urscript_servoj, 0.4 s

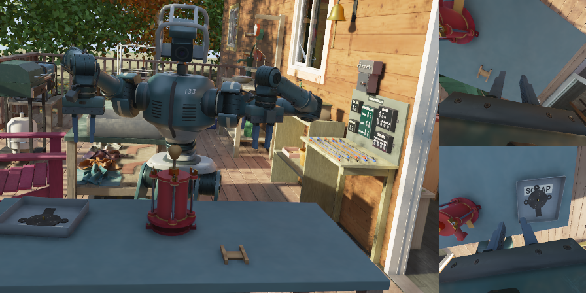R joints 118 16 -118 56 -57 90 16, 580 -143 280, 0 0 -100, 30 -95 0, 32. L joints 104 67 -80 100 -80 111 -113, 424 362 280, 0 0 -100, -52 85 0, 32. Torso joints 384. Base. Camera 1737 419 587, -96 -14 -24, -16 98 7
servoj([2.0649, 0.2742, -2.0580, 0.9752, -0.9890, 1.5785, 0.2791]) # right
rq_move(180) # right
servoj([1.8076, 1.1658, -1.3902, 1.7380, -1.4004, 1.9457, -1.9797]) # left
rq_move(182) # left
set_torso([0.384])
set_base([0.000, 0.000, 0.0000])

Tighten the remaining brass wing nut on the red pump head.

halt
